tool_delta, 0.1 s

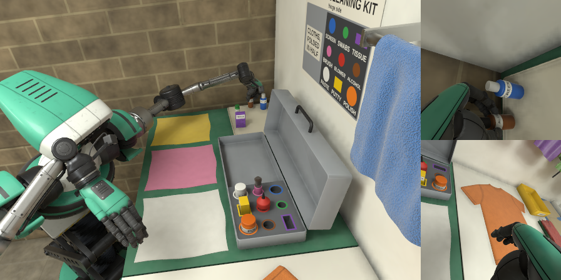R -255 534 475, 0 100 0, 82 0 -57, 96, tips 15 -12 123, 21 106 124, 4 106 125, -13 107 122, -28 104 102. L 140 646 1332, -25 91 32, -77 1 -64, 20, tips 15 -28 125, 24 -62 125, 6 -64 125, -9 -41 58, -21 -41 53. Base. Camera 707, -5 55 84, 100 10 0

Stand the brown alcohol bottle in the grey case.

R500500500 L493504473500500499485t501488497i499504499m500506498r499499499l500500499 B500500500
